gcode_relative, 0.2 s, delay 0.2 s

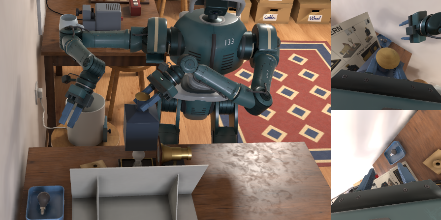R 471 -508 258, 58 -38 -72, -68 27 -68, 64. L 428 -266 318, 40 -72 -56, -87 -49 2, 35. Base. Camera 1919 -302 1314, -82 7 -56, 3 100 8

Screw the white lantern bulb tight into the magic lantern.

T2 G91 G1 X0.0 Y0.0 Z0.0 A0.0 B0.0 C0.0 S0.1
